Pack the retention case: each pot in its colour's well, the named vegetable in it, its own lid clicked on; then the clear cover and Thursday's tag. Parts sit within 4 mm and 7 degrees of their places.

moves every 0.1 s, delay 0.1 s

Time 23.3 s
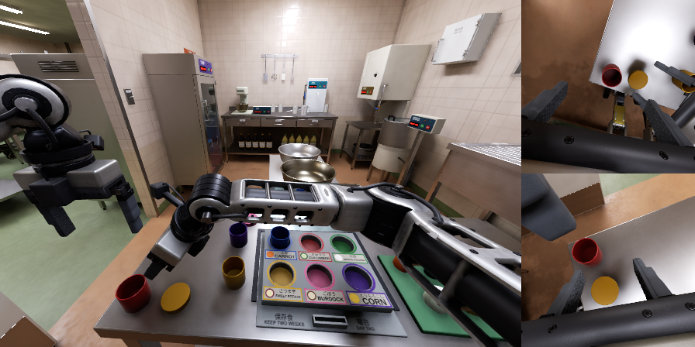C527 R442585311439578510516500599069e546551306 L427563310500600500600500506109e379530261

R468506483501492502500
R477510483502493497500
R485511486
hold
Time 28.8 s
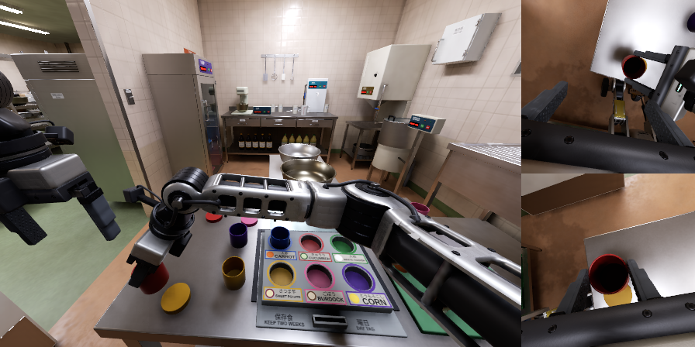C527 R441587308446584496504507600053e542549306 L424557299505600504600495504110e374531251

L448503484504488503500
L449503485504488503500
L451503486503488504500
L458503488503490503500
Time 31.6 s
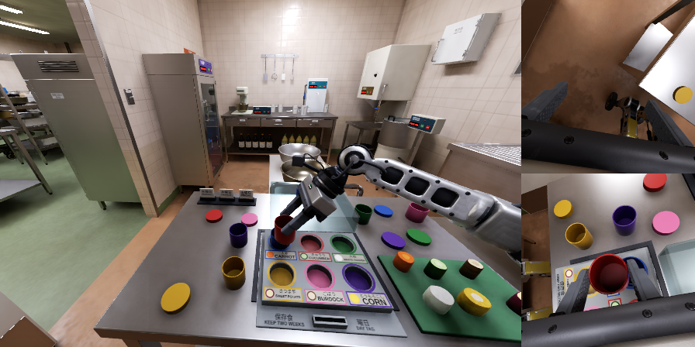C527 R517580334437578499506506600053e604553288 L388559288495599513595501532110e369539221

R540507514
R528509510
R515509505500500500500
R505506502
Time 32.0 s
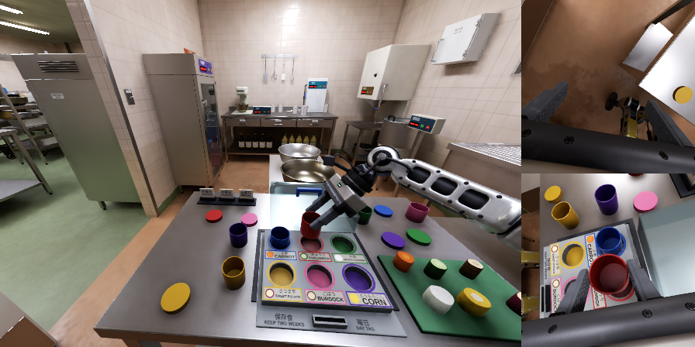C527 R534583340435576499506506600053e609554282 L388559288495599513595501532110e369539221

hold
hold
R500500500500501503500
R500500500500501506500
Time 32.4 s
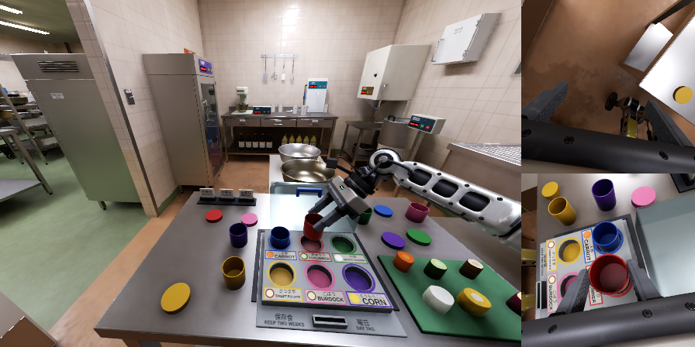C527 R535585340436576499506506600053e610554282 L388559288495599513595501532110e369539221

R500501499501500509500
R500504499501500512500e506506491
R500514499501500510500
R501523500500500505500
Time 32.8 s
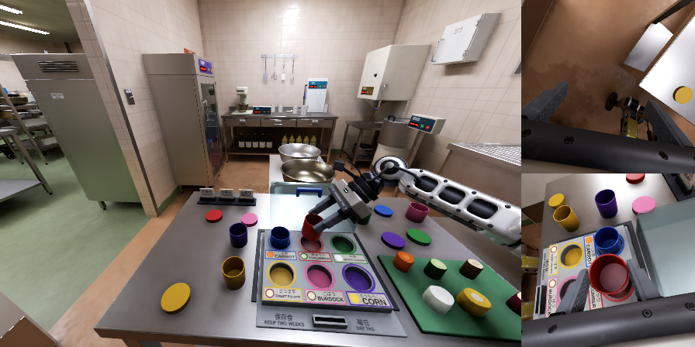C527 R535585340426567500506506600053e612556278 L388559288495599513595501532110e369539221

R500524500500500502500
R499520500
R500514500
R500515500
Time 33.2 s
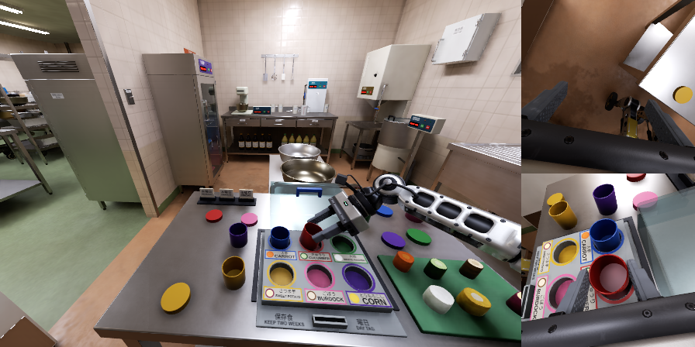C527 R535594341422563501506505600053e612561277 L388558288495599514595501532110e369539221

R498514500
R496510500498500499510
R496510500498500499509
R496508500499500499500
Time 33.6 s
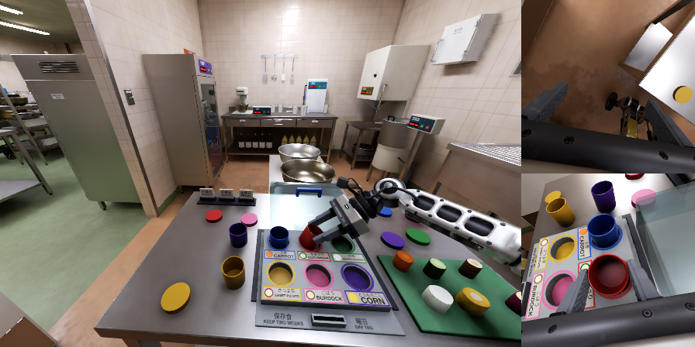C527 R536596341422563501506505600058e612561276 L388559288495599513595501532110e369539221

hold
hold
hold
hold
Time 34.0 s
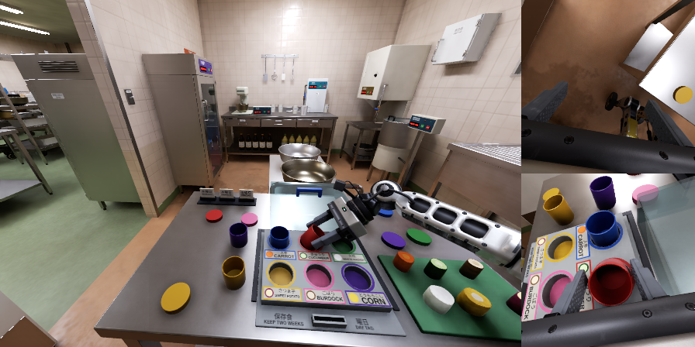C527 R535598340423563501506506600062e612562276 L388559288495599513595501532110e369539221

hold
R502501500
R504502500500500500486
hold
hold
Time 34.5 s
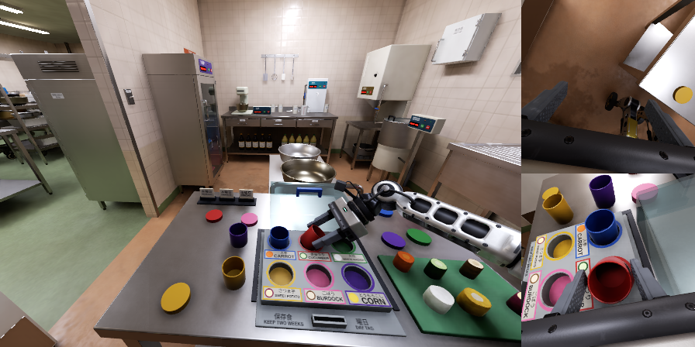C527 R536598340423563501506506600060e612562276 L388559288495599513595501532110e369539221

hold
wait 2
R502495500
R505490500500500499500
R505487500500500495500
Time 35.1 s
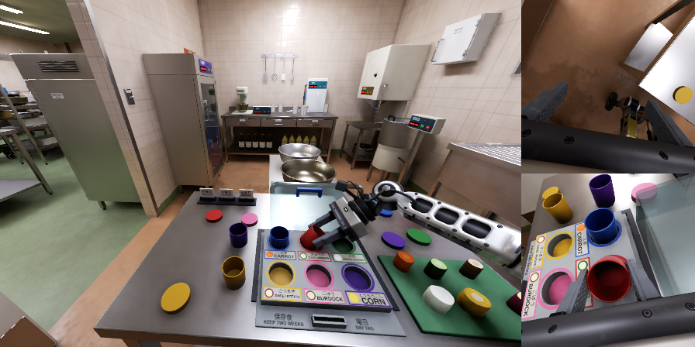C527 R536597340423563501506506600052e612561276 L388559288495599513595501532110e369539221

R501488500500501490500
R497492500500501486500
R495496499500501484500
R494497500500501484500
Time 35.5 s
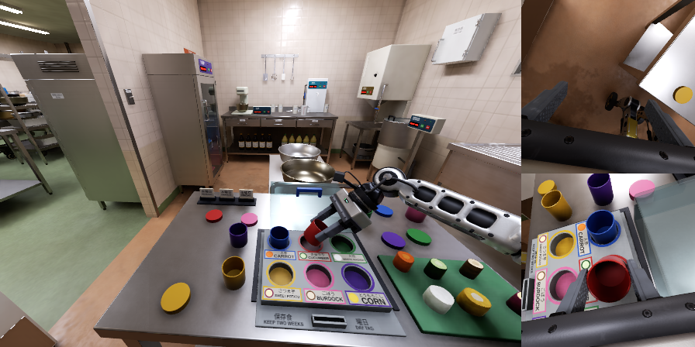C527 R537593340432573501507505600052e612557278 L388559288495599513595501532110e369539221

R494497500501502484500
R495497500501501485500
R496497501501501486500
R497498500501501490500
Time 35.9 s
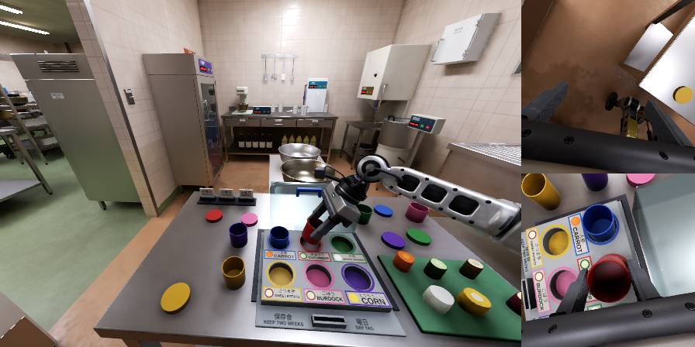C527 R535591340454589503511502599052e607552286 L388559288495599513595501532110e369539221

R498499500501500494500
hold
hold
hold
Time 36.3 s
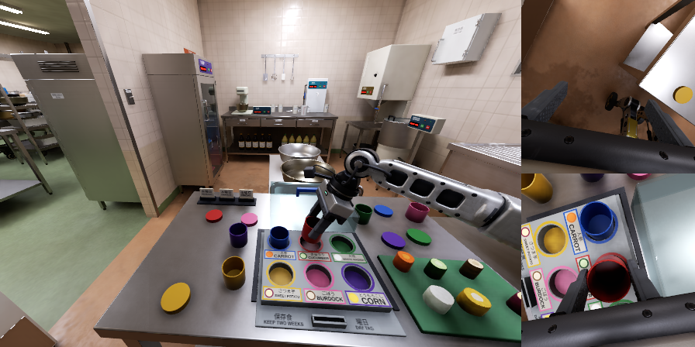C527 R534591340461592505511500599052e605551287 L388559288495599513595501532110e369539221

R500502500499500498500
R500506500499500496500
R499512500500500494500
R500517500500500494500
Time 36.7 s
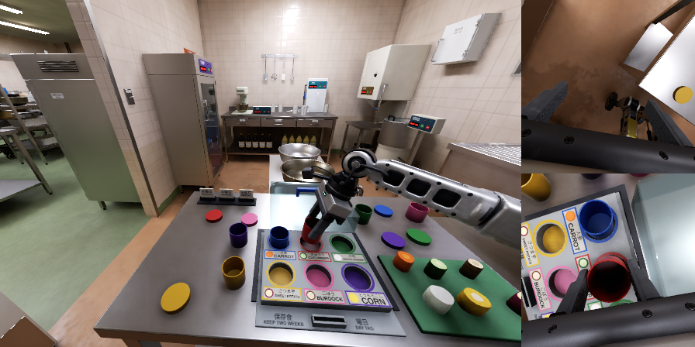C527 R534593340465594504511500599052e604551288 L388559288495599513595501532110e369539221

R500518500499500496500
R500517500
R500513500
R500507500500500500510
